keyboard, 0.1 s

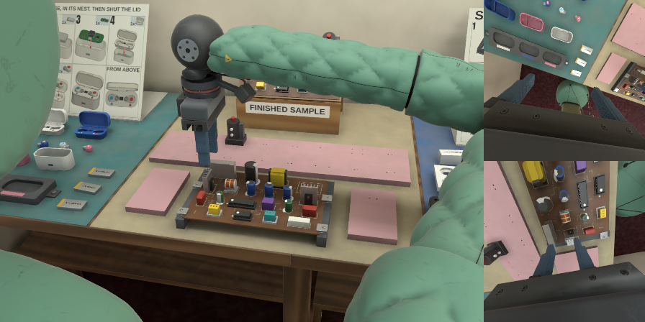R -82 433 756, 0 100 1, -24 0 -97, 37. L -416 264 791, 0 100 0, 99 0 -12, 110. Camera 1350, -2 52 86, 100 4 0

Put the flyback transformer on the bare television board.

R> d4 r4 w23 z7
